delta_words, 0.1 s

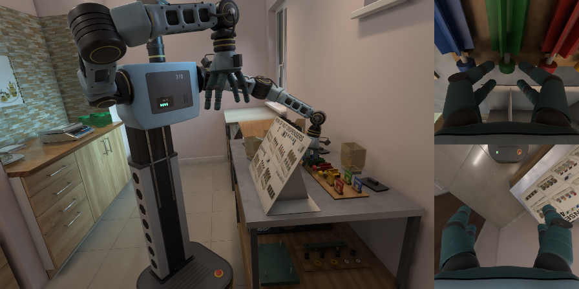R 25 84 663, 0 100 0, 68 0 73, 112, tips 19 -66 131, 19 66 131, -19 66 131, -19 -66 131. L 393 455 1034, -24 97 0, 2 0 -100, 37, tips 19 27 131, 19 -27 131, -19 -27 131, -19 27 131. Base. Camera 494, -3 30 95, 100 9 0

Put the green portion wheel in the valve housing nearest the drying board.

Ri500500500m500500500r500500500 L right 1 tipaway 0 close 11t500492500i500508500m500509500r500491500 B500500500
